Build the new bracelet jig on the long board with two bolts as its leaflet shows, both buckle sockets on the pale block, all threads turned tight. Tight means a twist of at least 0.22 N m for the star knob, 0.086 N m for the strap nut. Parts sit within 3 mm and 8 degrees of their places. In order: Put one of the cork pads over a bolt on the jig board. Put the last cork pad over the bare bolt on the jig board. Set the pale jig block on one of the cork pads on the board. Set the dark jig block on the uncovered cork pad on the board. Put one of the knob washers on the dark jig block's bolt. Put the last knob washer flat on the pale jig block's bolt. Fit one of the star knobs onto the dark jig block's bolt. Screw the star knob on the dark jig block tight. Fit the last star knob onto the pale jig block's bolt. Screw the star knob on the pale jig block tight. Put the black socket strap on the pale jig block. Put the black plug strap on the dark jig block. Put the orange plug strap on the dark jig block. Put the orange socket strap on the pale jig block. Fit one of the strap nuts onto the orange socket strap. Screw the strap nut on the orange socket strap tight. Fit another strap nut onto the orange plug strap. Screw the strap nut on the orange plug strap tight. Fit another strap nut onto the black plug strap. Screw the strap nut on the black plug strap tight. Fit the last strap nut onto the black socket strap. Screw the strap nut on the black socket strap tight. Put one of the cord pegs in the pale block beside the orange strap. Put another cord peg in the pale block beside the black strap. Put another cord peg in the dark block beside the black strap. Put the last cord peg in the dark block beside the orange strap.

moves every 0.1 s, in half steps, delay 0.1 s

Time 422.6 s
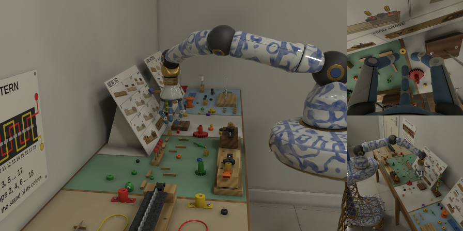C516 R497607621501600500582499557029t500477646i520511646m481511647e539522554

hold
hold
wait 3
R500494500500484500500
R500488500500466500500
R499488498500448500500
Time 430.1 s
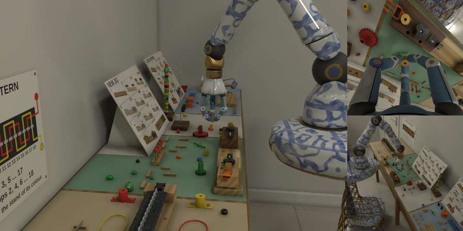C516 R539594584499600500506500400012t500486645i513507645m488506645e577469547

R554486456499426498500
R548488461499434498500
R540494468499444498500
R523508483500468500500
R510520493499488498500
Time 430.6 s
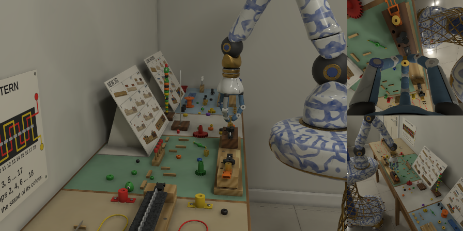C516 R551592575499600500558500419012t500486645i513507645m489507645e588464546

R502514499
R500504500
hold
Rm516490491
hold
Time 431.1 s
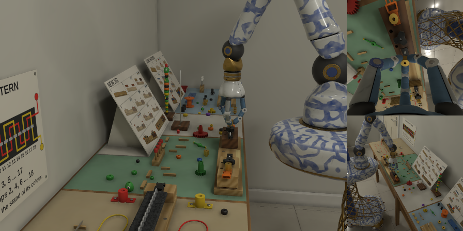C516 R551594575500600500559500419012t500486645i513507645m488506645e587465546

hold
R500500500
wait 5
R500500500
hold
hold
R500516500503500501500
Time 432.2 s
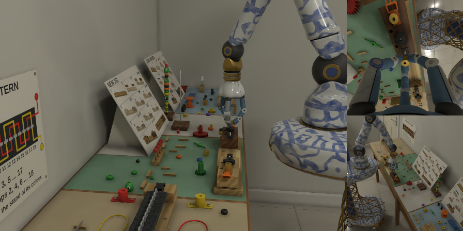C516 R551594575500600500559499419012t500486645i512507645m488506646e587465546

R500530500506500499500e482510513
R499526498e485510516
R500516500e491506513
R502514499e493506512
R500512500
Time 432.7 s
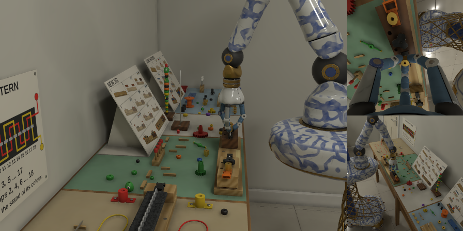C516 R551601575501600502559501419012t500486645i512507645m488506646e583467550

R500506500
R500502500501500502500
hold
hold
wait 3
R500504500i485490491m516491491
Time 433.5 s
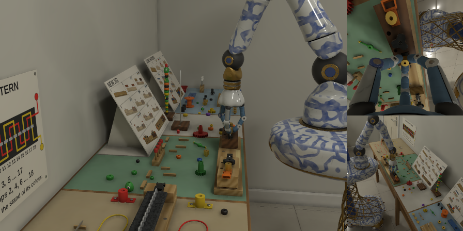C516 R551602575500600503559502419012t500486645i512507645m488506646e582467551

R500508500500502500500t500513493i486490491m515492491
R500506500500512500500i487491492e497504512
R500502500500526500500t500512494m514492492
R499502503500550500500m513492492
R498502501500572500500
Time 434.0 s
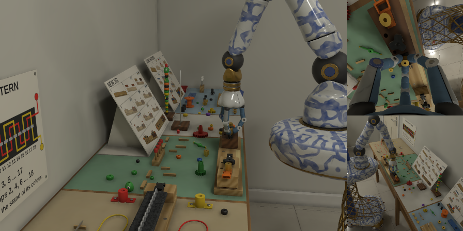C516 R551603575501600503540502408012t500486645i513506645m489507646e581468551

R500502500500590500500
R501502502500604500500i486492492m512492493
R501502502500608500500
R500502500500610500500
R500502500497606499500e481508478
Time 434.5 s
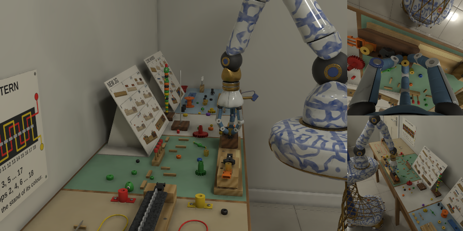C516 R551603575502600501448502414012t500486645i513507645m489507646e577469547

R500502500497608499500
R500502500500608500500
R501502502500608500500
R500502500500608500500
R498502501500608500500
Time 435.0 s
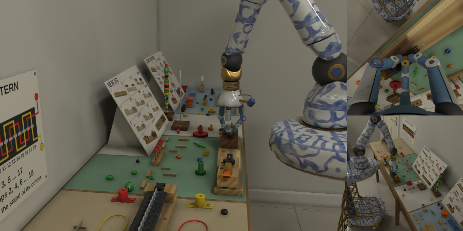C516 R551603575501600498400501501012t500486645i513506645m489507646e573470541

R500502500500608500500e481510474
R500502500500608500500
R498502501500608500500
R501502502500608500500t500512494i487493493m511490493
R501502502500608500500m507486494
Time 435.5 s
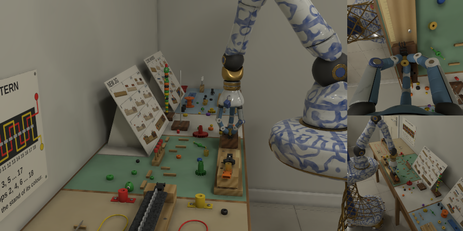C516 R551603575499600498449501586012t500485646i513505645m494511644e569473534

R502502499498608501500m501484495e481514469
R502504499501608502500i488495493m499483496
R502502499501608502500
R502502499500608500500i490494494m505484494
R502502499500608500500
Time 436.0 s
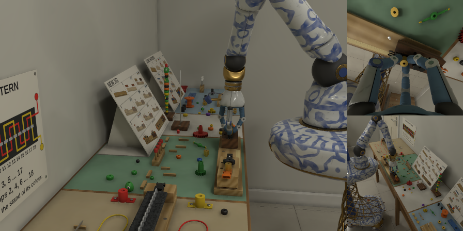C516 R551603575497600500548502588012t500484646i510507644m489508646e564477525

R502502499500608500500t500514493i492493495m508486493e477526460
R501502497500608500500
R501502497500608500500i493493496m509486493
R501502497501608502500e478532459
R499502498500608500500t500514492i490499496m509484492
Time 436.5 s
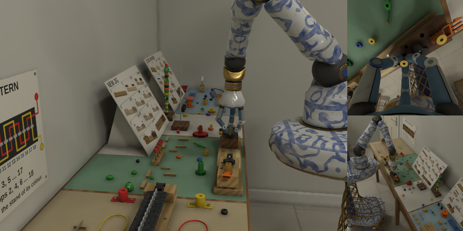C516 R551603575498600502600502504012t500485646i512501644m487508646e558484514

R499504498500600500500i490503497
R499504498500562500500
R499502498500522500500
hold
hold
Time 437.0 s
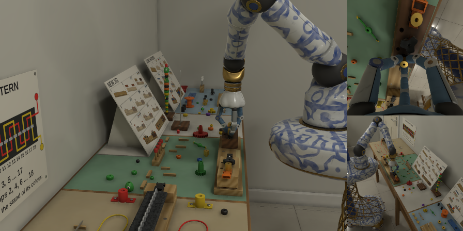C516 R551603575499600503590502457012t500486645i510505644m484506647e556489510

R498498496500498500500t500509495i494498497m511490493
R496494497500494500500t500503498i498499499m504496498
R496486497498484501500t500499500i501500500m499500500
R497478499498470501500t500499500i501501500m499500500
R500484500497448499500t500498500i500500499m498501500
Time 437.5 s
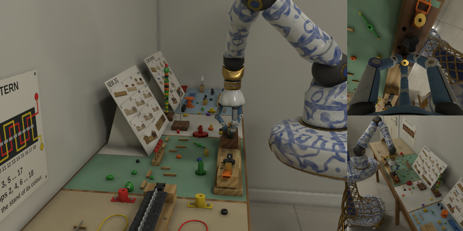C516 R551600575499600502595502469016t500484645i513506645m483506647e558486511

R500494500497426499500i500500499e513482518
R498500501499406498500t500499500
R500500500499394498500i503502501m499502500
R500500500499388498500t500499501i504503502
R501500502499386498500t500498501m500502500
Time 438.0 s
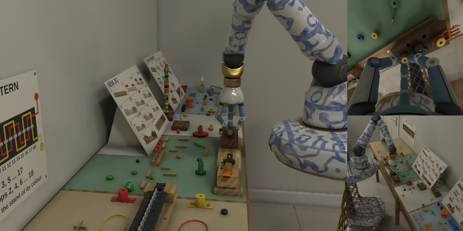C516 R551600575500600500583500556019t500483645i514507645m482508647e563479519

R500498500500388500500t500498501i503502501
R500498500500388500500t500498501
R500500500500386500500e521480534
R500500500500388500500i501501500
R500500500499386498500m500501500
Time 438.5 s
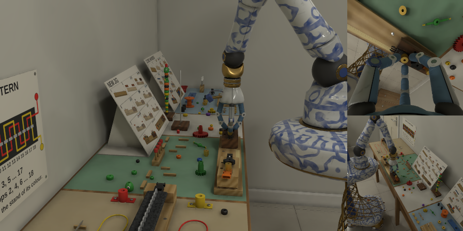C516 R551600575499600501489499599023t500480647i517509646m482509647e570472529

R500498500499388498500
R500498500500388500500
R500500500500388500500
R500500500500386500500
R500500500500388500500e516494524
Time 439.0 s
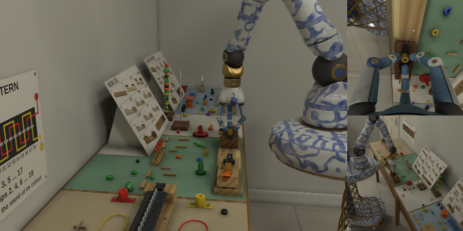C516 R551600575499600501407499536024t500480647i517510646m482510647e576469538

R500500500499390498500
R499500498499388498500
R500498500500388500500
R500498500500388500500
R500500500500388500500
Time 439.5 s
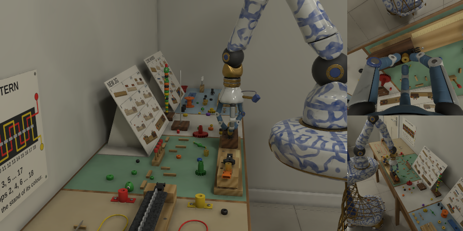C516 R551599575500600500425500434024t500480647i517510646m482510647e581467545

R500500500500388500500
R500500500500388500500
R500500500500386500500e510498517
R500504500500386500500
R500510500500396500500
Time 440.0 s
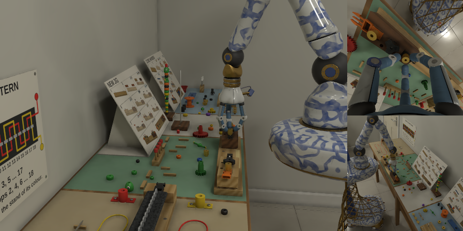C516 R551600575500600500523500403024t500480647i517510646m482510647e584467551

R500508500500436500500
R500502500500480500500
hold
hold
Rt500505500i496498501m505497500
R502500499500506500500
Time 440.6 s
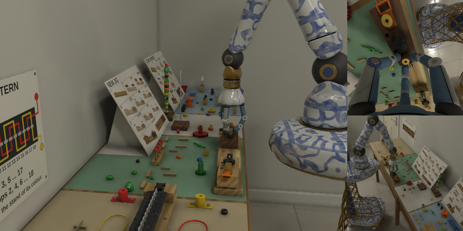C516 R551601575500600500550500413024t500480647i517510646m483510647e584467553

R502500499500516500500t500505500i496498500
R500500500500526500500t500503499i496498498m504497498
R500500500500550500500t500506497i492496495m508495495
R500500500500574500500i492496496
R500498500500594500500m508495496
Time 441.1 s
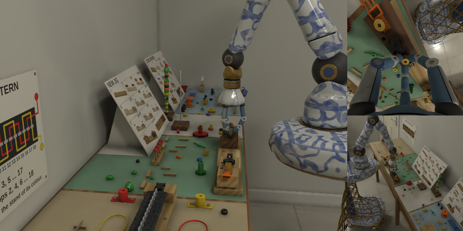C516 R551601575500600500521500402014t500486646i513507646m487508646e583468551

R500498500500606500500t500508496i490495495m510494495
R500498500500610500500t500510495i487493493m512492493
R500498500500612500500t500511494i485493492m513491492e482502471
R500498500500614500500
R500498500500612500500t500510495i486494492
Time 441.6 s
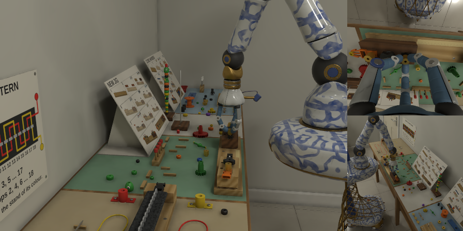C516 R551601575500600500427500432012t500486646i513507646m488507646e578468545

R500498500500612500500
R500498500500612500500
R498498501500614500500e481508469
R498498501500612500500
R500498500500612500500
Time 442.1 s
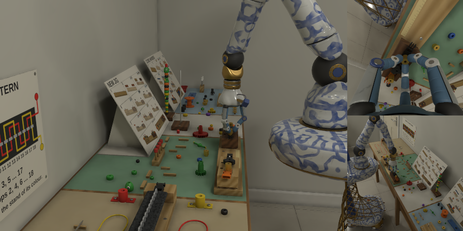C516 R551601575500600500406500534012t500486646i513506646m488507646e574470537

R501498502500612500500
R501498502501612502500e478514464
R500498500501612502500t500512494
R500498500500614500500
R499500503500612500500
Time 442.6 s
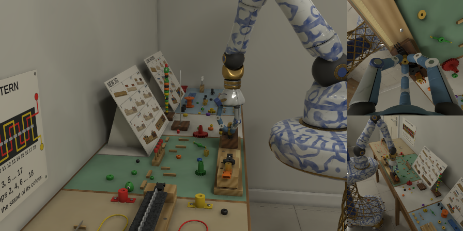C516 R551601575499600500487500599012t500486646i513507646m488507646e568474528

R499500503500614500500
R501498502500614500500
R501498502500614500500e476528458
R501498502500612500500
R501498502502612499500
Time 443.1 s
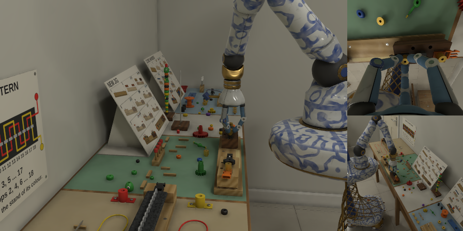C516 R551601575499600500582501557012t500486646i512507645m488507646e561481518

R501500502502612499500i487494493m514491492
R501500502500614500500
R501498502500606500500e479534470
R501498502500564500500
R501500502500520500500
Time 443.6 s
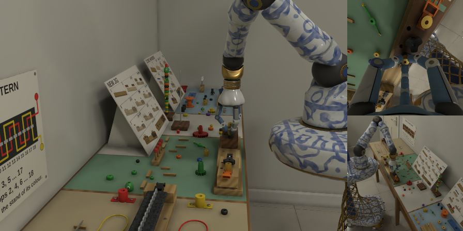C516 R550601575500600500592500460012t500487646i512508646m487507646e556489510

Rt500510495i488493494m514491492
hold
Rt500507496i492495495m510493494
R503498501t500503499i497498499m503498499
R503496501500494500500t500499500i500500499m499500500
R501492502500482500500t500499500i501501500m499501500
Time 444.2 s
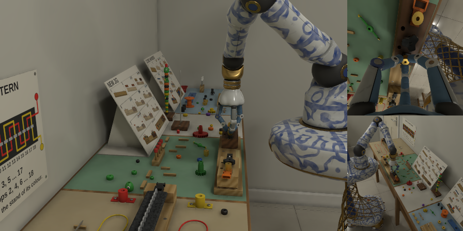C516 R550601575499600500590501457014t500486646i513508646m486507647e556488510

R501490502500468500500t500498499i502501499m499501499
R502494499500446500500t500498500i502501500m499501499
R502498499500426500500t500497500m499501499
R500500500501406497500i502501500m498501500e517476521
R500500500502394499500t500498500i502501500
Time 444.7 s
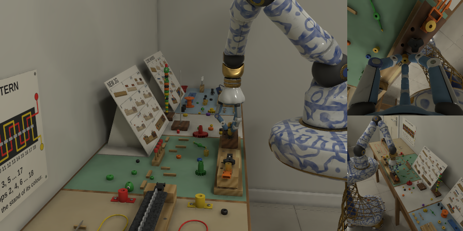C516 R551600575499600500600501506019t500483646i515509646m484509646e560483515

R500498500500390500500t500498501i502501501
R500498500500388500500e523474534
R500500500500386500500
R500500500499386498500
R500498500500386500500
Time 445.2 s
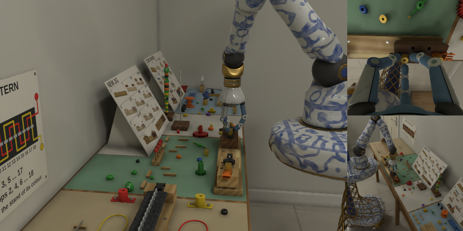C516 R551600575500600500542500591023t500480647i517510647m483509646e567475524

R500498500500388500500
R500500500500388500500
R500500500500388500500e518488529
R500498500499386498500
R499498498499386498500
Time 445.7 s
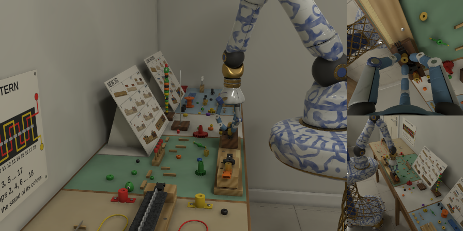C516 R551600575499600500439499579023t500480647i517510647m483509646e573470534

R500500500500386500500
R500500500500388500500
R500500500500390500500
R500500500500388500500
R500498500500388500500
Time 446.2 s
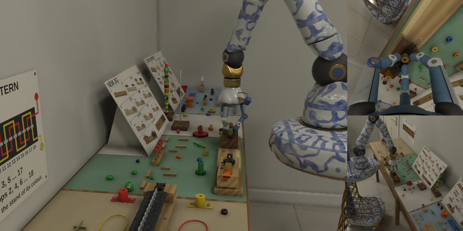C516 R551600575500600500402500482023t500480647i517510647m483509646e579468542

R500498500500388500500e513496518
R500500500500388500500
R500500500500386500500
R500500500500388500500
R500500500500388500500
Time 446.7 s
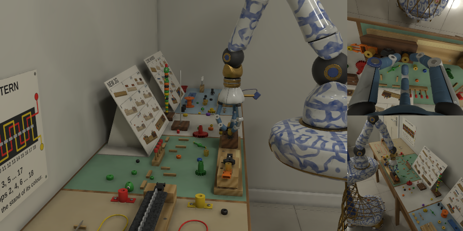C516 R551600575500600500470500405023t500480647i517510647m483509646e582467549

R500504500500386500500
R500510500500394500500
R500508500500436500500
R500502500501480502500
hold
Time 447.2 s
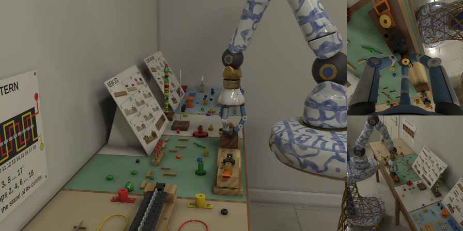C516 R550601575500600500551500414023t500480647i517510647m483509646e584467554

hold
R500500500500504500500t500503500i498498500m502499500
R500500500500506500500t500506500i496497500m504498500
R500500500500514500500t500505500i496497500m504498500
R500500500500526500500t500502499i498499499m502499499
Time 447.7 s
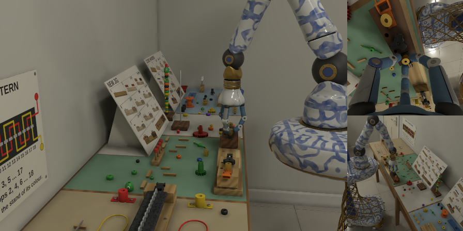C516 R551601575499600500548501412018t500484647i515509647m485508647e584467553

R500498500500550500500t500505497i493496496m506497497
R500498500499574498500t500506497i491495495m507496496e486500480
R500500500499594498500t500507497i489495495m509495496
R500500500500608500500t500509496i487495494m510494494
R500500500500612500500t500510496i485494493m512493494
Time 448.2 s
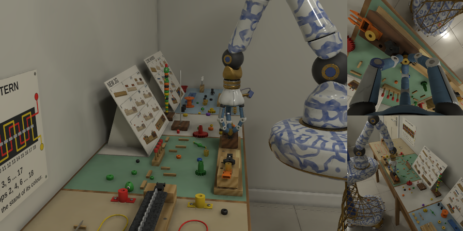C516 R551601575500600500484500401013t500486646i514507646m487507646e581468549

R500500500500614500500t500511495i484493492m513492493
R499498498500612500500t500511494i483493491m514492492
R499500498500612500500e483506468
R500500500500614500500t500510495i485494492m513494493
R498498501500614500500
